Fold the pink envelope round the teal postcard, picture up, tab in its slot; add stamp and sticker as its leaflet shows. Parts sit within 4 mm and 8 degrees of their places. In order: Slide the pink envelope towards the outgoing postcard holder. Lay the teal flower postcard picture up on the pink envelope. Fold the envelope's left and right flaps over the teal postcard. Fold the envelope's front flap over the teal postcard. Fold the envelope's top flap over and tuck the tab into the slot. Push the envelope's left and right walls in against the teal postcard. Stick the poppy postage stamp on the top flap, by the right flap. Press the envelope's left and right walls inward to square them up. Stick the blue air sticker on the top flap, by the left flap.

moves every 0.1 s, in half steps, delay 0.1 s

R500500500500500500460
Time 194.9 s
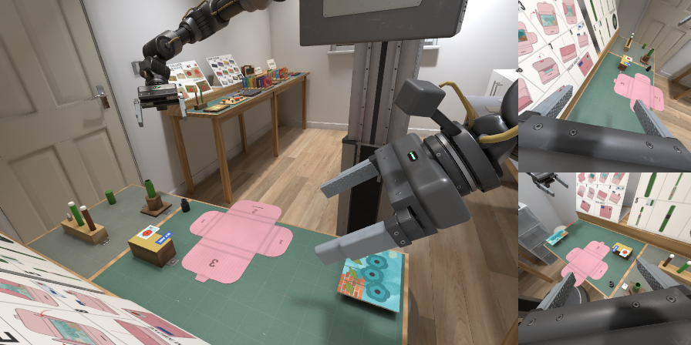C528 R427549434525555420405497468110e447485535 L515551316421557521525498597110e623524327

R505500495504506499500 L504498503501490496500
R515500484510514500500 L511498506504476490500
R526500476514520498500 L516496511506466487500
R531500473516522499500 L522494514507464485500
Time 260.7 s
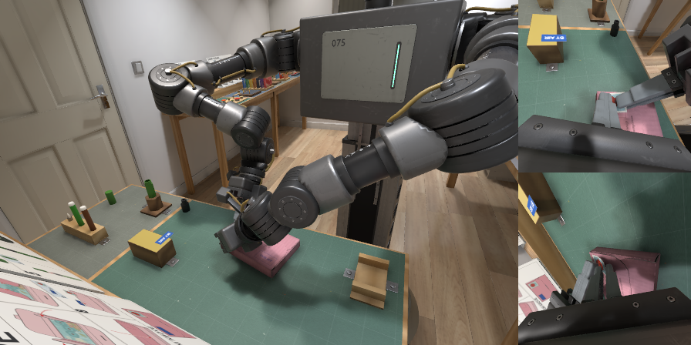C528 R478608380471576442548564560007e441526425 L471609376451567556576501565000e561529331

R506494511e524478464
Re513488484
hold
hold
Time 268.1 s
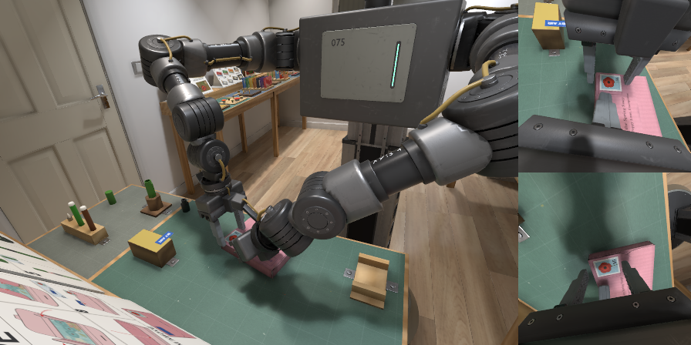C528 R474609377513599493563498578060e439509427 L479609369452567557576500565000e568528324

hold
hold
hold
hold
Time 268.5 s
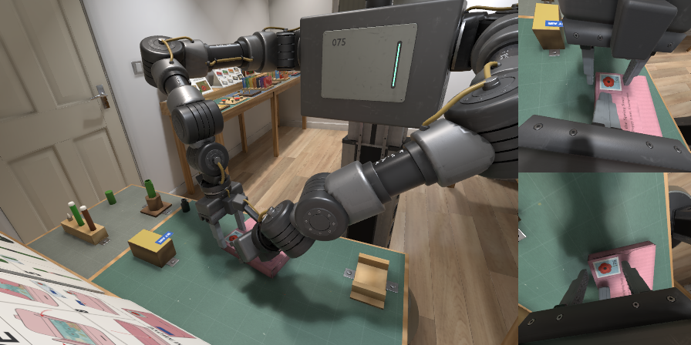C528 R474610376513599494563496578060e439510427 L480609369452566557576500565000e568528324

hold
R500502498
R500506500
R500508500
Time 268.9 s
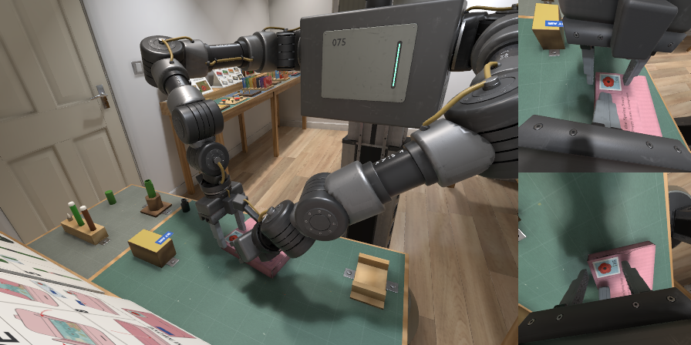C528 R474610376513599494563496578060e439510427 L480609369452566557576500565000e568529324

R498508500
R496504497
R495502495
R493502493
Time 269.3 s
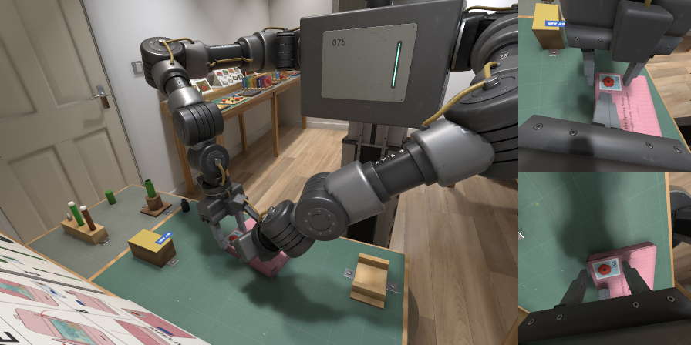C528 R475611377513599494563496578060e439511427 L480609369452566557576500565000e568529324

R493502493
R495502493
R495502493
hold
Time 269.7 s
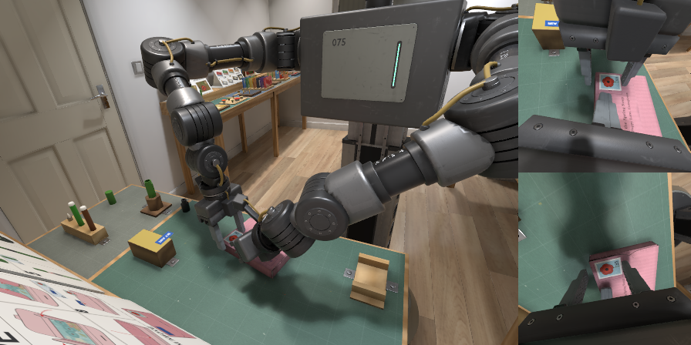C528 R474611376513599494563496578061e439511426 L480609369452566557576500565000e568529324

hold
hold
hold
R495502495
hold
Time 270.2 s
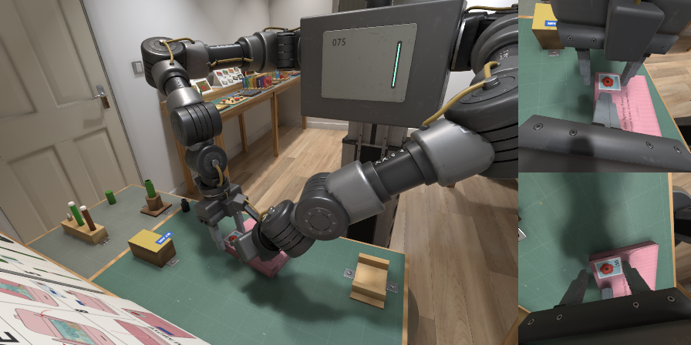C528 R474611376514599495563496578061e439511426 L480609369452566557576500565000e568529324

R497500495
R498498498
hold
R498498500
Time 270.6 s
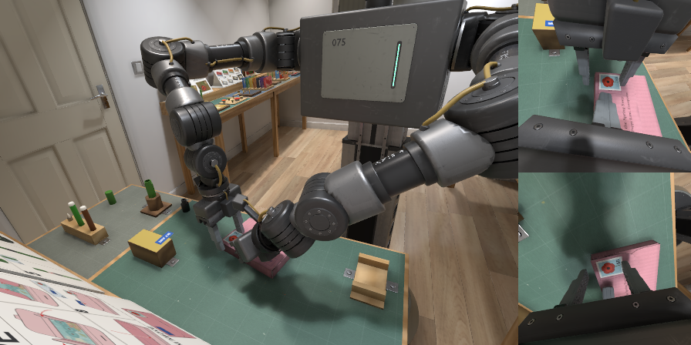C528 R473611375513599494563496578060e439511426 L480609369452566557576500565000e568529324

R498498500
R500496500
R500496498
hold
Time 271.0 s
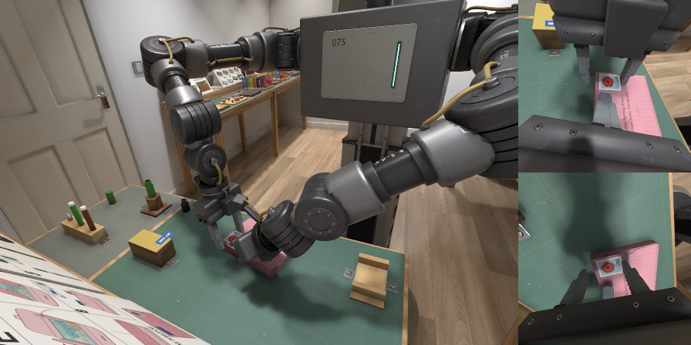C528 R473610375513599494563496578060e439510426 L480609369452566557576500565000e568529324

hold
hold
R501502504
R505504507
R505508507 L502518498
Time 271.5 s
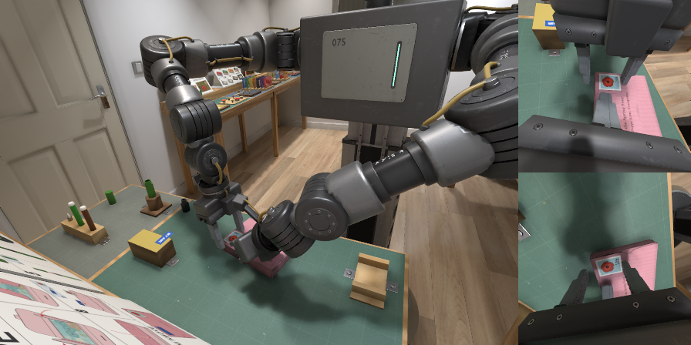C528 R474610376513599494563496578060e439510426 L480609369452566557576500565000e568529324

R502510502 L502520498
R500510500
R498508498
R495504495
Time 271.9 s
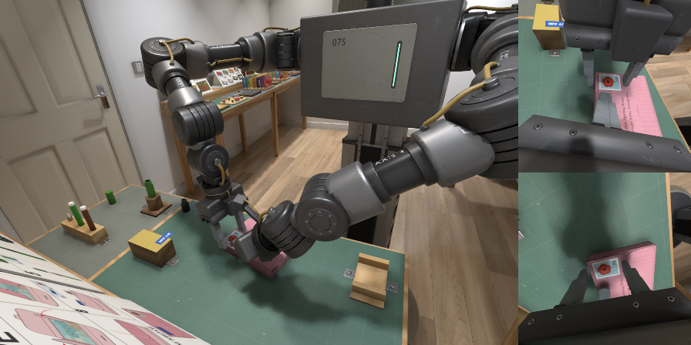C528 R474611376513599494563496578060e439511427 L480609369451566557576500565000e568529324

R493504493
R491504490
R491504490
R491504490
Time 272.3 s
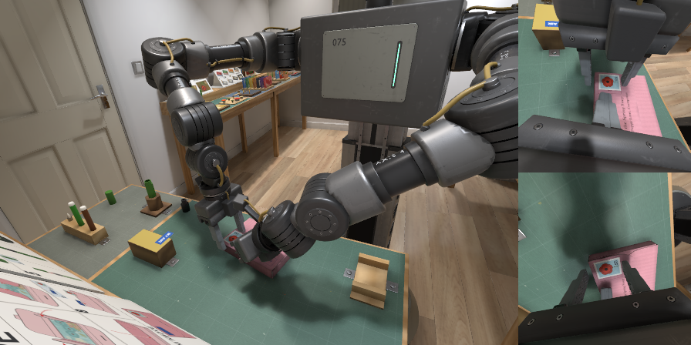C528 R474611376513599494563496578060e439511426 L480609369451566557576500565000e568529324

hold
R493504493
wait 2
R493502493
R493500493
hold
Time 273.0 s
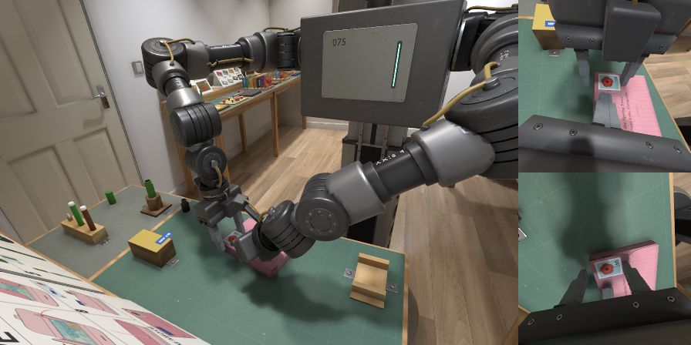C528 R474611375514599495562495578061e440511426 L480609369451566557576500565000e568529324

hold
hold
hold
R498500500
R500498500e500492500
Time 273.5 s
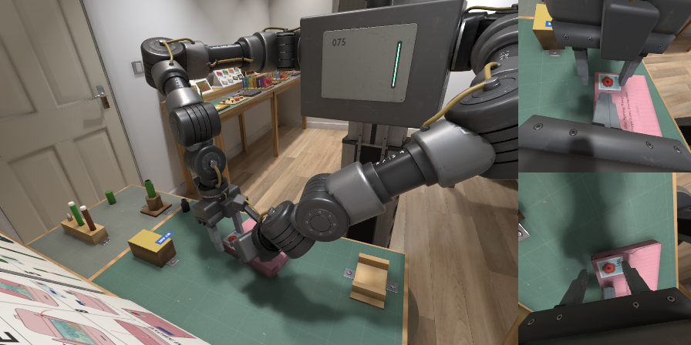C528 R473611375513599494563496578060e440511426 L480609369451566557576500565000e568529324

R503498505e498488502
R507500507
R505502507
R501506504 L502520500
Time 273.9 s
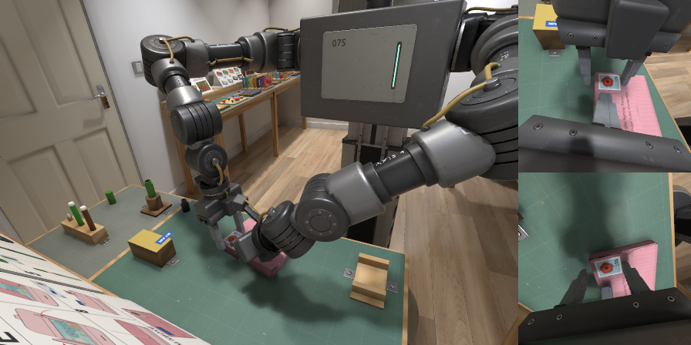C528 R474610376513599494563497578060e439510426 L480609369451566557576500565000e568529324

R498506500
R496506497
R497504495
R495504493
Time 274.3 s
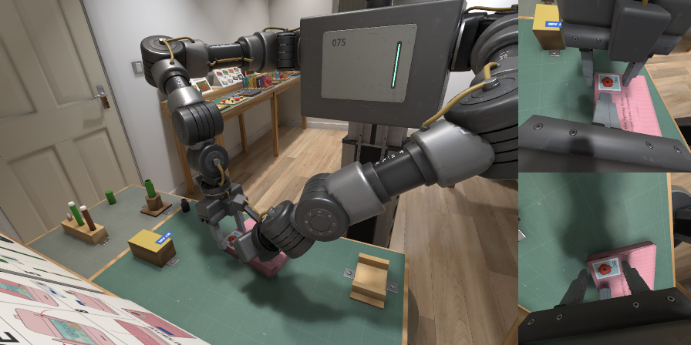C528 R474611376513599494563496578060e439510426 L480609369451566557576500565000e568529324

R493504493
R493504493
hold
hold
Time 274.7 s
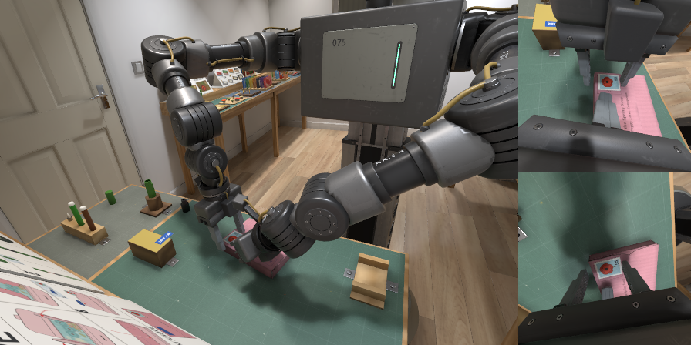C528 R474611375513599494563496578060e440510426 L480609369451566557576500565000e568529324

R496502497
hold
hold
R498500498
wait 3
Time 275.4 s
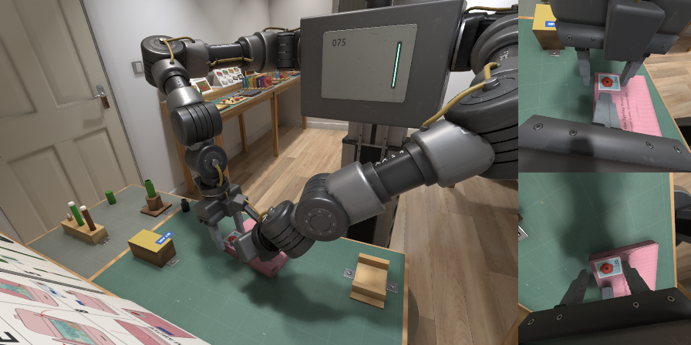C528 R474611375513599494563496578060e440510426 L480609369451566557576500565000e568529324

hold
R498494500 L502508498
R498486500498500500460 L509498495497498495500
R500486498493500495460 L534496477496492497500
R504492499488500488460 L564498458498486498500
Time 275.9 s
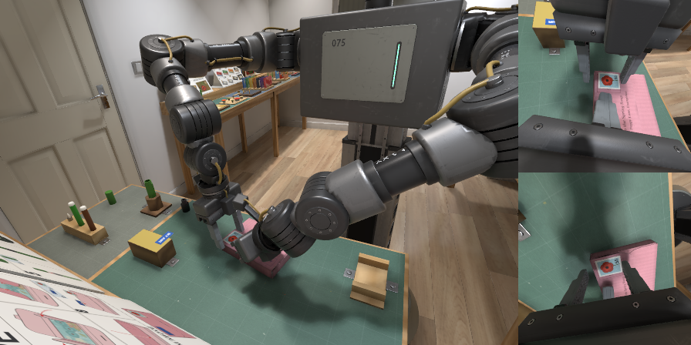C528 R473609375513599493563497578059e439509426 L481609369452567556576499565000e569528324

R508496503486500486460 L587500444498482500500e586480445
R510496504484500485463 L591502440498482500500e594484449
R507498505484498485500 L577516450498482498500e579500463
R505500505484498485500 L554530467500482498500e559518477
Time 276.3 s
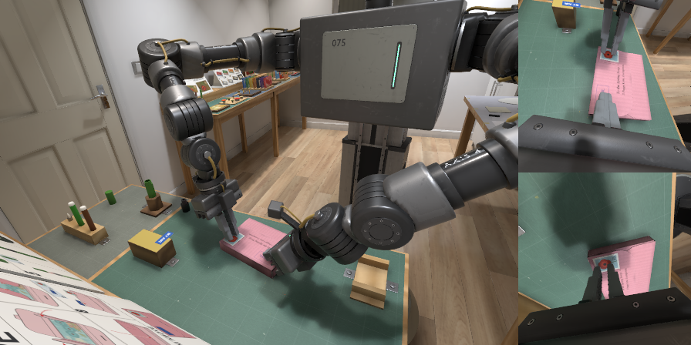C528 R475608376523596484562499578004e435511434 L497609358446568549567500574000e584525314

R504498503484500485500 L529532483500488498500
R504500503486500486500
R502504500492500488500
R500510500
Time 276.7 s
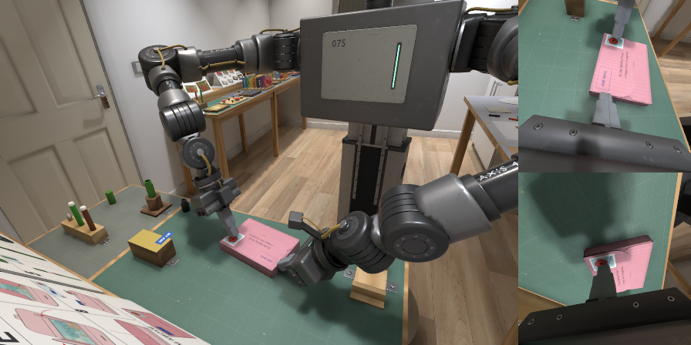C528 R476608376532591475562500579000e431515443 L503612355442568545562500579000e592527311

R500508498
hold
hold
hold
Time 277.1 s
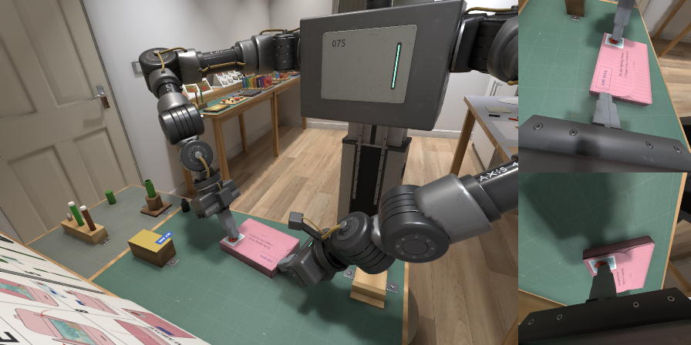C528 R476609376533591474562500579000e430517444 L503612354442568545562500579000e592527311

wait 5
R500504500 L498498502
R502506502 L495494503500500500500
R502508502498500500500 L493494503
R500508500 L493496503
R500510500 L495500503
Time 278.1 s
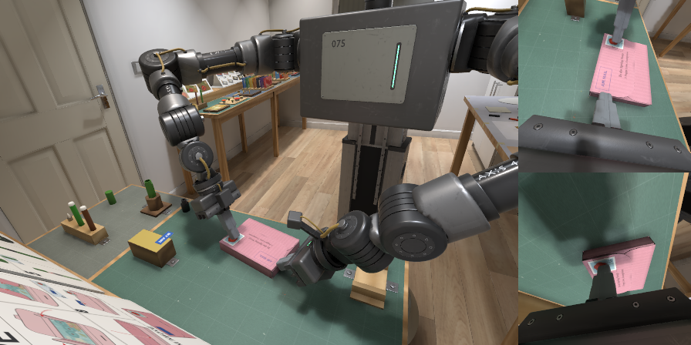C528 R476610376533591474562500579000e430517445 L502612355442568545562500579000e592527311

R502514498
R505514497
R507514495502500500500 L495504503502502500500
R512514492
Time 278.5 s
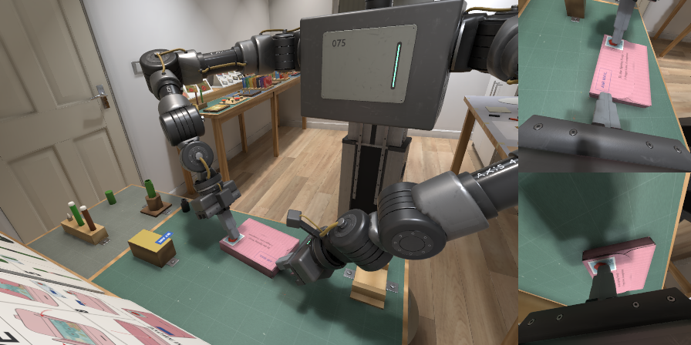C528 R476610376533590473562501579000e430518445 L502612355442568545562500579000e592527311

R514514490 L493504503
R514514490 L493506505
R514514490
R512514492 L493508505500500500500
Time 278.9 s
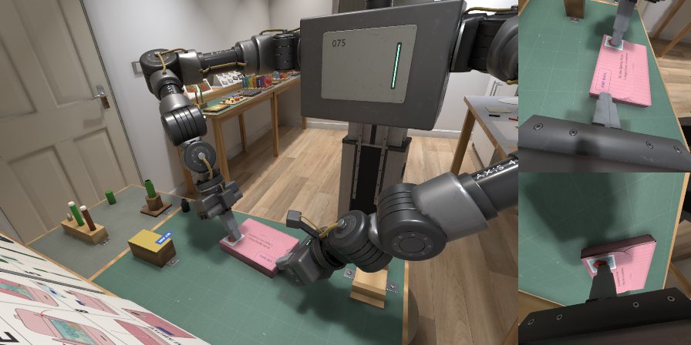C528 R477610375532591474562501579000e431517443 L502612355442568546562500578000e592527311

R510514491
hold
hold
hold
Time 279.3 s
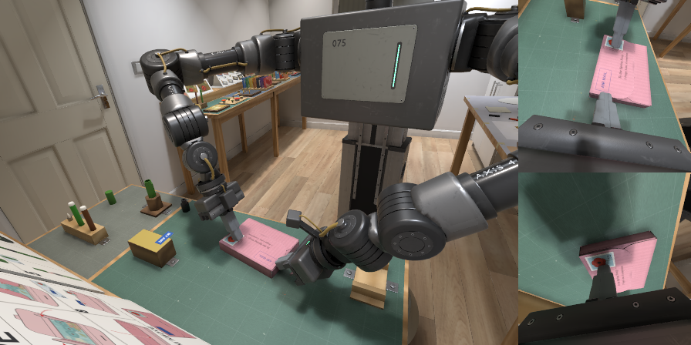C528 R478610375532591474562501579000e431518442 L502612355442568545562500579000e592527311

R507518495
R507520495
R507524493
R510526491
R512526490 L493506505
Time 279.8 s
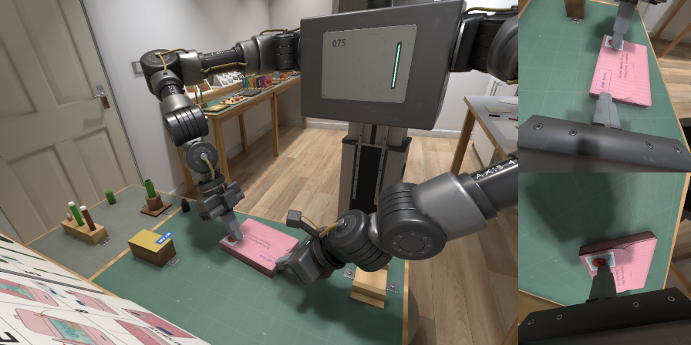C528 R478610375532591474562501579000e431518442 L502612355442568545562500579000e592527311

R516526487 L491506507
R519526485 L488506508
R519526485
R519526485
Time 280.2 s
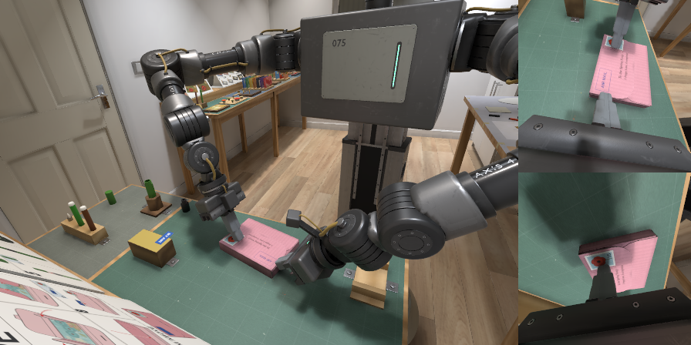C528 R479610374532591474562501578000e432518441 L502612355442568545562500579000e591527311

R516526489 L488506508
hold
L488506508
hold
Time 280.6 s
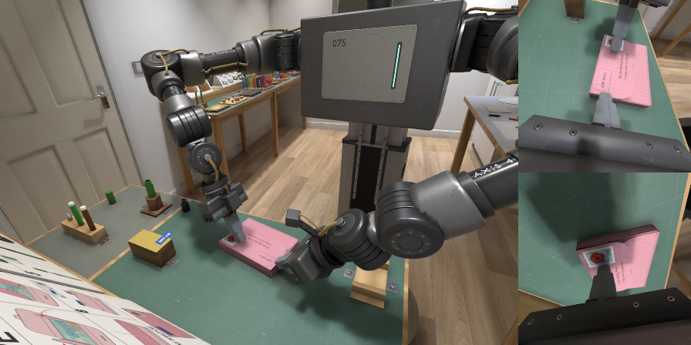C528 R480610373532591474562501578000e432518440 L501612355442568545562500579000e591527312

hold
hold
R507518493e503506496 L491506505
R505510497 L495506503
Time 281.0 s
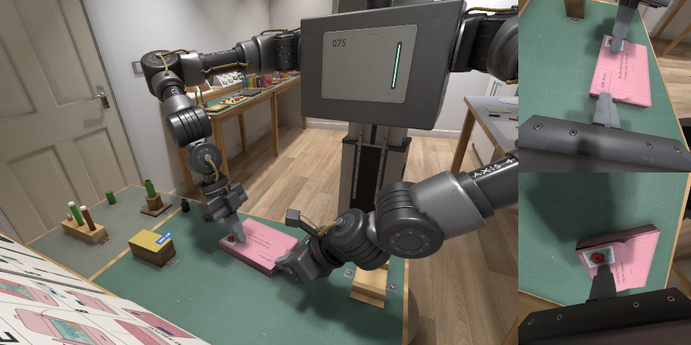C528 R480610373532591474562501578000e432518440 L501612355442568545562500579000e591527312

R502504498 L500502500
R500498500 L505496495
R500490500 L510486491
R498484502500500500540 L510476491
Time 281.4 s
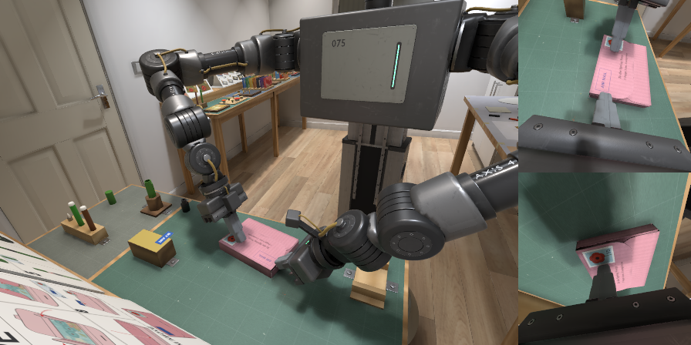C528 R480610373533591474562500579000e432517440 L502611355442568546562500578000e592527311

R495486503505500509540 L501468504
R491496507511500516540 L486470522
R487502508515500521540 L463482549
R482502509517500521540 L444496570
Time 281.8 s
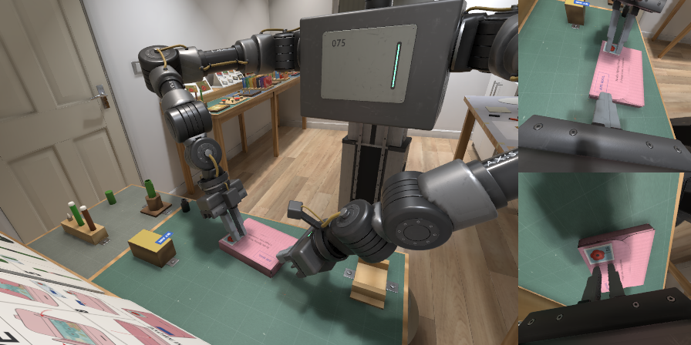C528 R479608374528593477562501579020e433514438 L502606356442568546562500578000e593523310

R482502511517500521500 L434504582
R482500511517500521500 L434506582e424514540
R486500510517500521500 L448512566e439518536
R488500508515500521500 L466518545e457520529
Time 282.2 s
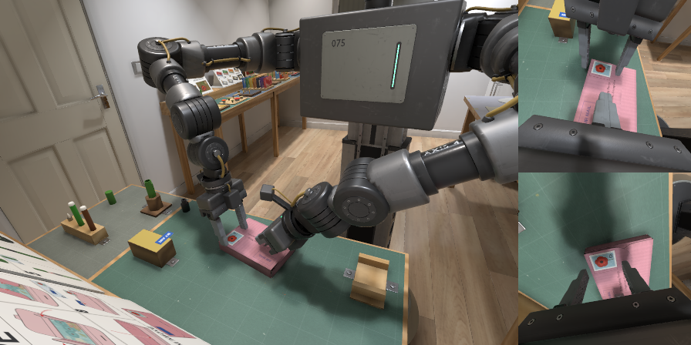C528 R475608376515598488562501579060e437510430 L489606371443568546562499578000e579526317

R493500503510500514500 L484516522e481516515
Le491506507
hold
hold
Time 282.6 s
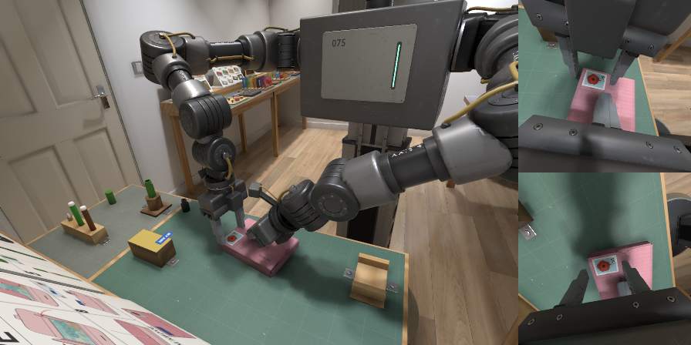C528 R474608377505600495562501579060e441507424 L485608376442568546562500578000e573528321

hold
R502500500
hold
L502500498
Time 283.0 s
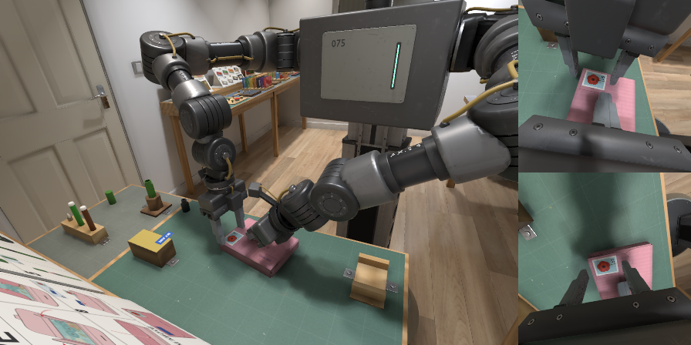C528 R474608377505600495562501579060e441507424 L485608376442568546562500578000e573528321

hold
hold
hold
R500508498 L500502500
R498514498 L500504500
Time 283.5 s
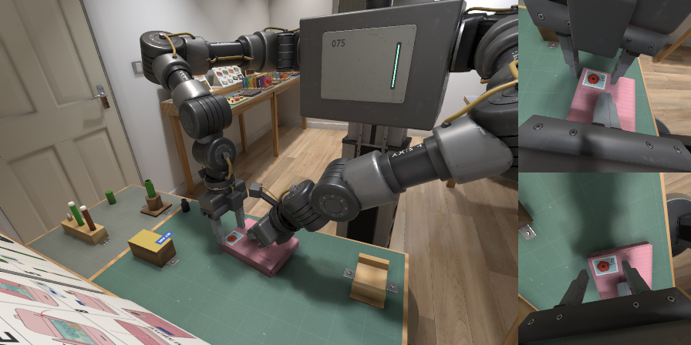C528 R474608377505600495562501579060e441507424 L485608376442568546562500578000e573528321

R498518498 L500510500
R498514498 L500512500
R500508498 L500510500
L502510498500500500500
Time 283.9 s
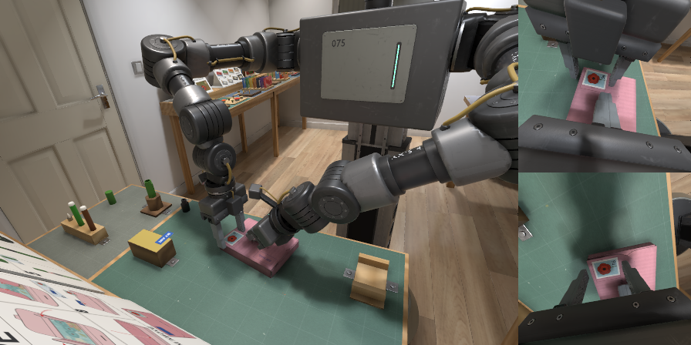C528 R474611376505600495562501579060e441510424 L485609376442567546562500578000e573529321

hold
hold
hold
hold
